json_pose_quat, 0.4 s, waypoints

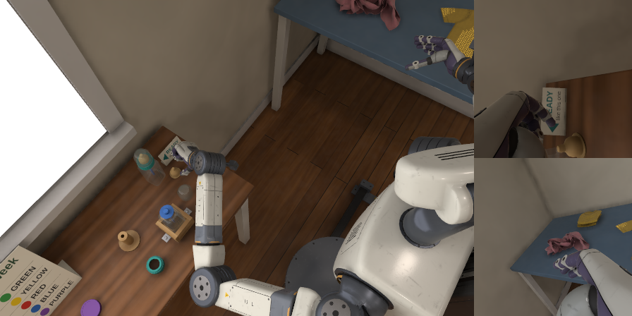R 250 -549 288, 86 17 -48, 19 -98 1, 96, tips 15 -12 123, 21 106 124, 4 106 125, -13 107 122, -28 104 102. L 688 83 60, 38 43 -82, -75 66 0, 30, tips 15 -15 124, 15 -77 126, 6 -43 74, -10 -41 66, -22 -39 59. Base. Camera 214 330 1083, 29 -33 -90, -80 -60 -5
{"right": {"position": [0.250, -0.549, 0.288], "rotation": [0.047, -0.857, -0.084, -0.507], "gripper": 0.096, "thumb": [0.015, -0.012, 0.123], "index": [0.021, 0.106, 0.124], "middle": [0.004, 0.106, 0.125], "ring": [-0.013, 0.107, 0.122], "little": [-0.028, 0.104, 0.102]}, "left": {"position": [0.688, 0.083, 0.060], "rotation": [0.272, -0.392, 0.870, 0.124], "gripper": 0.030, "thumb": [0.015, -0.015, 0.124], "index": [0.015, -0.077, 0.126], "middle": [0.006, -0.043, 0.074], "ring": [-0.010, -0.041, 0.066], "little": [-0.022, -0.039, 0.059]}, "base": [0.000, 0.000, 0.000]}

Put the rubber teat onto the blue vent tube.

{"right": {"position": [0.250, -0.548, 0.289]}, "left": {"position": [0.698, 0.094, 0.040], "rotation": [0.274, -0.387, 0.872, 0.121], "gripper": 0.028, "thumb": [0.015, -0.017, 0.124], "index": [0.015, -0.075, 0.125], "middle": [0.006, -0.043, 0.073], "ring": [-0.010, -0.040, 0.065], "little": [-0.022, -0.039, 0.060]}}
